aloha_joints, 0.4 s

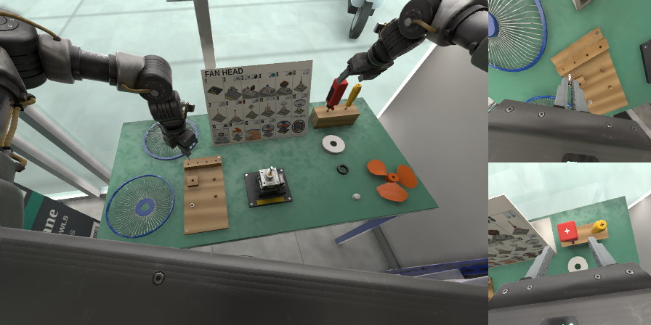R joints 97 26 -106 53 -56 5 107, 776 -295 260, 45 12 -88, 26 -97 0, 70. L joints 96 32 -120 105 -62 -2 131, 497 254 124, 0 0 -100, -50 -87 0, 8. Torso joints 814. Camera 119 8 696, 53 6 -85, 11 -99 0
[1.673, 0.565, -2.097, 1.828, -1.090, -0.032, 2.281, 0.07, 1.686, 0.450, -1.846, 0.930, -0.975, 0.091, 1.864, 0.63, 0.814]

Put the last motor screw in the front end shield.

[1.701, 0.390, -2.022, 1.910, -1.151, -0.014, 2.537, 0.00, 1.682, 0.449, -1.846, 0.930, -0.971, 0.089, 1.864, 0.63, 0.817]
